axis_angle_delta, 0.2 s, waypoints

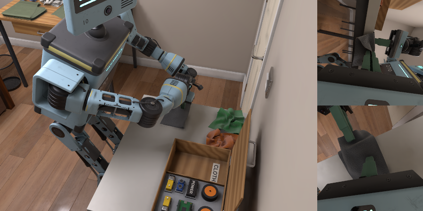R 423 187 16, 0 21 -98, 99 -17 -3, 0. L 399 266 4, 1 -100 0, -1 0 100, 3. Base. Camera 643 -932 1096, -22 69 -69, 96 29 -2

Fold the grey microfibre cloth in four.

right position: 0.0 0.0 -0.2; rotation: -0.63 0.14 0.76 0.8; gripper: 0.1
left position: -1.2 -0.1 -0.1; rotation: -0.97 -0.18 -0.14 0.6; gripper: 0.7
base: 0.0 0.0 0.0
